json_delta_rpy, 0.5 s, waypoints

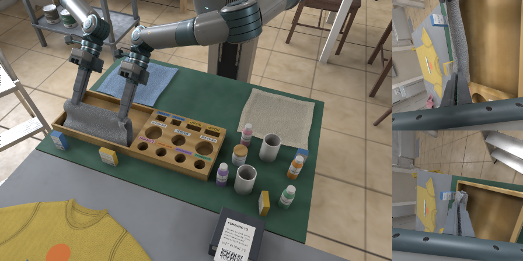R 697 -323 858, 76 3 -65, -65 -2 -76, 5. L 691 -143 858, 76 3 -65, -65 -2 -76, 4. Camera 1239 329 1579, -61 -24 -76, -38 92 2

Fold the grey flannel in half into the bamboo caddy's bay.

{"right": {"position": {"x": -25.8, "y": -0.9, "z": -21.8}, "rotation": {"roll": -0.1, "pitch": 0.8, "yaw": 0.0}}, "left": {"position": {"x": -25.4, "y": -0.5, "z": -21.5}, "rotation": {"roll": 0.2, "pitch": 0.7, "yaw": 0.1}, "grip": 0.04}}
